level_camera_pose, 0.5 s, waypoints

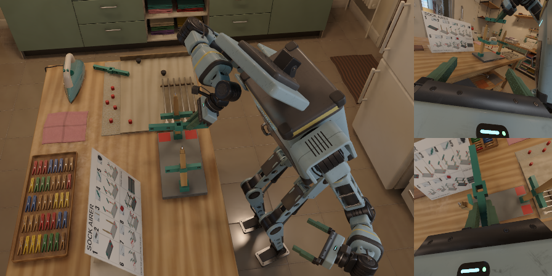R -46 1052 975, -64 76 -5, -8 0 100, 16. L 349 1198 606, -83 1 56, 56 0 83, 110. Base. Camera 1384, 1 76 65, 100 -2 0
R489763494436576495492500600016 L587800401417501556556500583110 B500500500

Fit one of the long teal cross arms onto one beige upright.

R491763491436577490485500599000 L587800402
